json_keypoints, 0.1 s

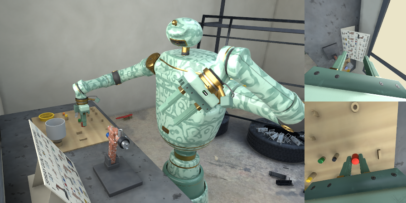R 465 -365 64, 1 5 -100, 3 100 5, 22. L 439 402 435, 62 -35 -71, 70 -18 70, 52. Base. Camera 805 868 708, -51 -78 -37, -85 53 4
{"right": {"points": [463.8, -370.1, 183.4, 464.6, -385.6, 62.6, 465.7, -343.5, 64.6]}, "left": {"points": [364.8, 443.8, 519.2, 463.7, 395.4, 459.5, 413.9, 408.2, 409.6]}, "base": [0.0, 0.0, 0.000]}

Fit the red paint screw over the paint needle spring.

{"right": {"points": [463.5, -364.4, 210.2, 465.0, -348.9, 90.8, 464.7, -329.4, 95.0]}, "left": {"points": [364.8, 443.9, 519.2, 463.7, 395.6, 459.5, 413.8, 408.4, 409.6]}, "base": [0.0, 0.0, -0.001]}
